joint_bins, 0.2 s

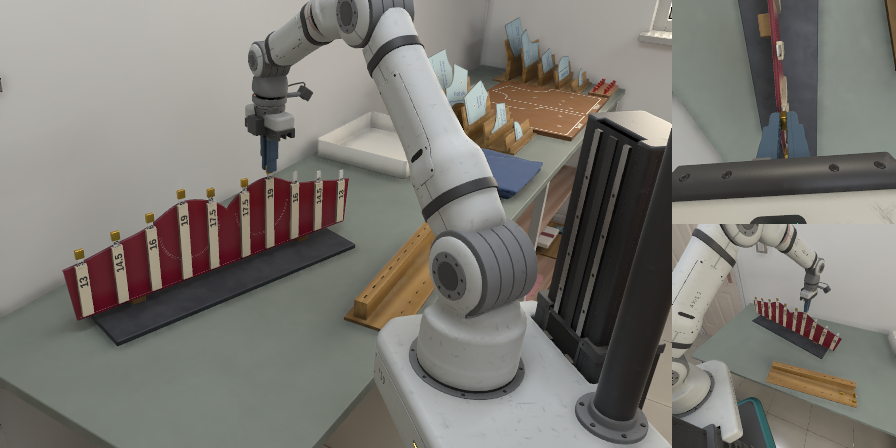R joints 73 40 79 0 60 -100, 244 -604 234, 1 -1 -100, -45 89 -1, 6. Torso joints 532. Base. Camera 461 682 768, -25 -85 -46, -97 26 4

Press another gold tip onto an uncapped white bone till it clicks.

128 126 129 128 129 128 49 128 128 128 128
